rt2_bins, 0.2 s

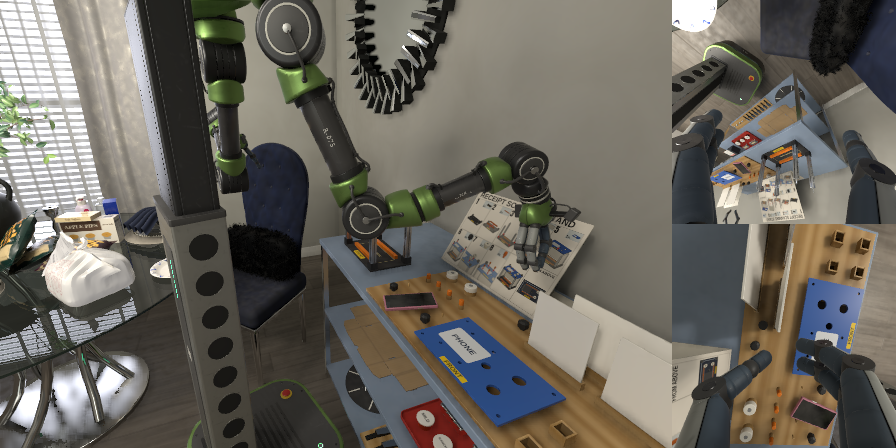R 500 -545 235, -13 -21 -97, -99 2 13, 26, tips 0 -22 146, 12 21 146, -12 21 146. L 242 561 323, 16 -29 -94, 88 48 0, 126, tips 0 75 145, 12 -74 147, -12 -74 147. Base. Camera -252 -845 582, 53 78 -34, 82 -57 -2

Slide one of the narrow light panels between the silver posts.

0 122 98 122 124 130 103 202 128 128 128 128 128 128 128 128 128 128 128 128 128 128 128 0 128 128 128 128 128 128 128 128 128 128 128 128
